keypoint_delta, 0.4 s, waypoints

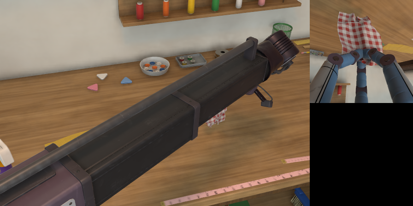R 191 623 845, -41 84 36, -89 -27 -37, 0, tips 0 -3 146, 4 5 147, -10 6 147. Camera 1580, 0 60 80, 100 0 0

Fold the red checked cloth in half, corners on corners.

R499483498506485545433449506t500529478i465477463m536479465
